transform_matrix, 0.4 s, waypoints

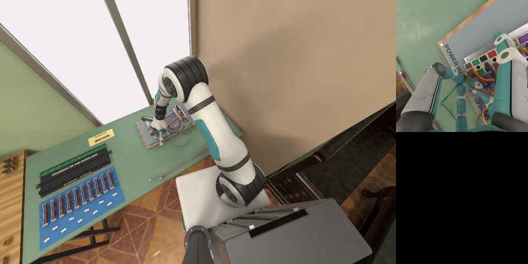R 516 277 48, -22 29 -93, 28 -90 -34, 3, tips 0 -9 133, 90 -29 144, 6 7 133, -8 7 132, -91 -30 145. Base. Camera 8 168 832, 50 -16 -85, -29 -96 0
matrix: 0.936 0.275 -0.219 0.516 0.331 -0.898 0.289 0.277 -0.117 -0.343 -0.932 0.048; gripper: 0.003; thumb: 0.000 -0.009 0.133; index: 0.090 -0.029 0.144; middle: 0.006 0.007 0.133; ring: -0.008 0.007 0.132; little: -0.091 -0.030 0.145
base: 0.000 0.000 0.000

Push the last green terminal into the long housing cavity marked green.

matrix: 0.936 0.276 -0.217 0.526 0.331 -0.898 0.289 0.277 -0.115 -0.342 -0.933 0.050; gripper: 0.000; thumb: 0.000 -0.002 0.127; index: 0.090 -0.029 0.145; middle: 0.002 0.002 0.128; ring: -0.003 0.003 0.129; little: -0.090 -0.029 0.145
